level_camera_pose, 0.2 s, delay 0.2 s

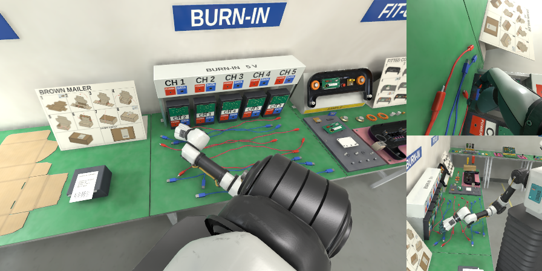R -79 654 564, 18 70 70, -97 0 25, 11, tips 15 28 124, 15 65 125, 6 43 74, -10 40 66, -22 39 59. Base. Head -49 49. Camera 688, 1 76 65, 100 -2 0
R480664391518570570403500525011t500500500i500500500m500500500r500500500l500500500 B500500500 E500500

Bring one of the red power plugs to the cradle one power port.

R481668394519569569403500526004t500505500i500496500m500500501r500500501
